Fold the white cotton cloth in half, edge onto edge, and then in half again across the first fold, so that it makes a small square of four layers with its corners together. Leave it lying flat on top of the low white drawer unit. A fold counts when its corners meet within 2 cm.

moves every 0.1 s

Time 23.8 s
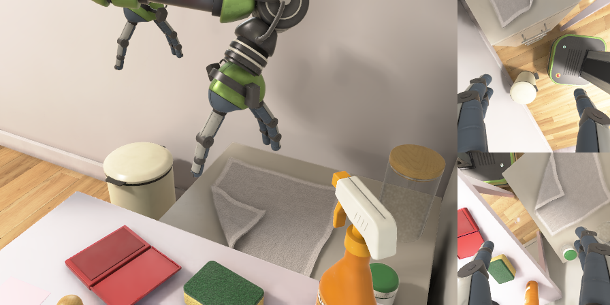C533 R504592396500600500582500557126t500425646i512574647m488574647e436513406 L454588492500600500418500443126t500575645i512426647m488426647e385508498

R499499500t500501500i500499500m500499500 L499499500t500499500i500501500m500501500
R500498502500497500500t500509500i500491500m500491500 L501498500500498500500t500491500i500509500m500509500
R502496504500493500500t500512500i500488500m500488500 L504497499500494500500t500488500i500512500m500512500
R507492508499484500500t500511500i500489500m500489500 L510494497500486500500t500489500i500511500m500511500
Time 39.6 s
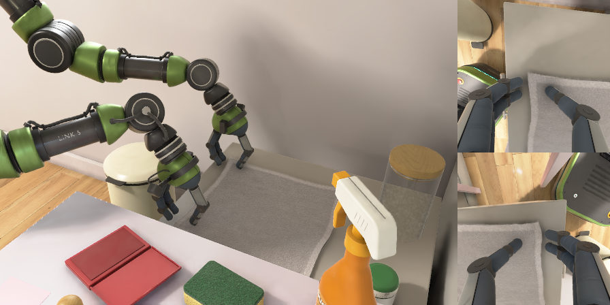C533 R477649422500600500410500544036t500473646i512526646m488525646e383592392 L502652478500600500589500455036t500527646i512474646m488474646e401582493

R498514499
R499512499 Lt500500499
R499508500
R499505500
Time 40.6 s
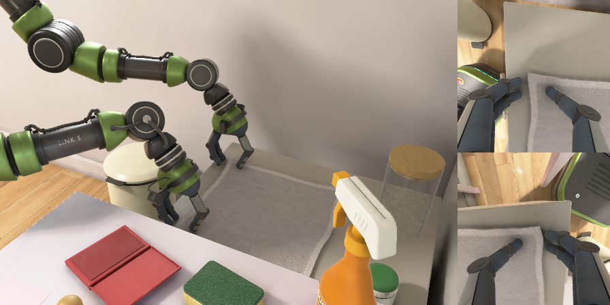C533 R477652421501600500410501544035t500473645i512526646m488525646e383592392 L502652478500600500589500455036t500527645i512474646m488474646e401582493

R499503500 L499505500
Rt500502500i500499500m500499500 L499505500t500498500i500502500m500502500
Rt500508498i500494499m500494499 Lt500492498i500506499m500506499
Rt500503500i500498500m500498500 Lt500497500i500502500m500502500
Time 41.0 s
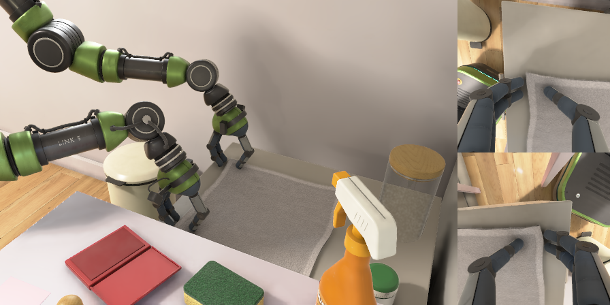C533 R477653421501600500410501544032t500475645i512525646m488524646e383592392 L502653478501600499589499455031t500525645i512476646m488476646e401582493

R499503500t500509497i500493498m500493498 Lt500491498i500507498m500507498
Rt500500501i500499500m500499500 Lt500501501i500500501m500500501
R499503500t500510497i500491498m500492498 L498503500t500494499i500506499m500506499
Rt500517494i500486496m500486496 L498503500t500488496i500510497m500510497
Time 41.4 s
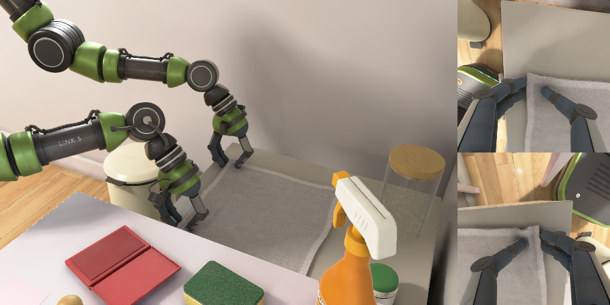C533 R477653421501600500410501544017t500483643i512517645m488517645e383592393 L502653478501600499589499455020t500519643i512481646m488481646e401582493

Ri500486496 L498504500i500511497m500511497
R499502500t500508498i500493498m500492498 Lt500494499i500506499m500506499
R499501500t500500502i500499501m500499501 L498502500t500501502i500501501m500501501
R499502500t500497503i500501502m500501502 L498503500t500504503i500499501m500498501
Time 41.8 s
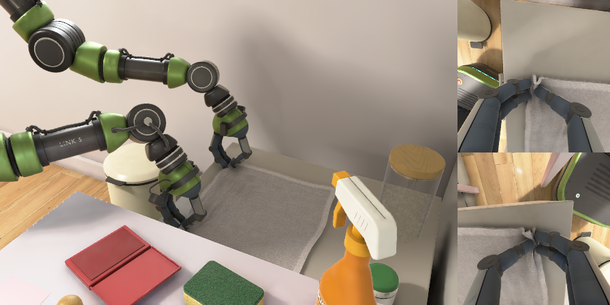C533 R477654421500600500410500544001t500492640i512511644m488510643e383592393 L502653478501600500589499455005t500510641i512488644m488488644e401581493

Rt500495503i500502502m500502502 Lt500504503i500498501m500498501
R499503500t500495503 Lt500505503i500498501m500498501
Rt500495503m500502501
R499504500t500495503i500503502m500503502 Lt500506503i500498501m500498501
R500504500t500492503i500505502m500505502 Lt500507503i500496501m500496501
Rt500490504i500507502m500507502 Lt500509503i500494501m500494501
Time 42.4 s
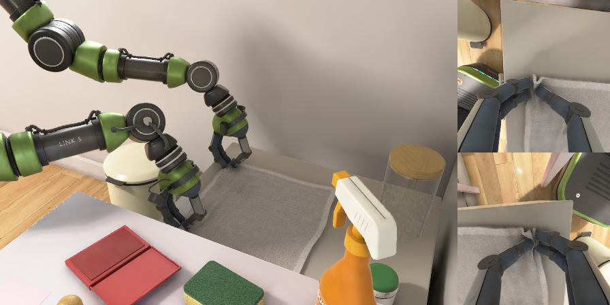C533 R477653422501600500410501544004t500490642i512511645m488511645e383592393 L502653478501600500589499455007t500511642i512487645m488487645e402581493

R500504500t500489504i500508502m500508502 Lt500509503i500494501m500494501
R499504500t500489504i500508502m500508502 Lt500510504i500495502m500495502
R499504500t500488504i500508502m500508502 Lt500511504i500496502m500496502
Rt500488504i500507502m500507502 Lt500511504i500496502m500496502
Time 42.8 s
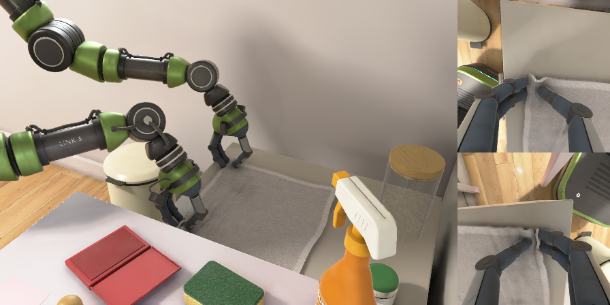C533 R477653422501600500410501544015t500485644i512517646m488517646e383592393 L502653478501600500589499455016t500515644i512482646m488482646e402581493

R499504499t500488503i500506501m500506501 L498505500t500511503
R499504499t500498501i500499500m500499500 Lt500501501i500501500m500501500
Rt500506498i500493498m500493498 Lt500495499i500506498m500505498
Rt500514495i500487496m500487496 L498505500t500490497i500509497m500509497
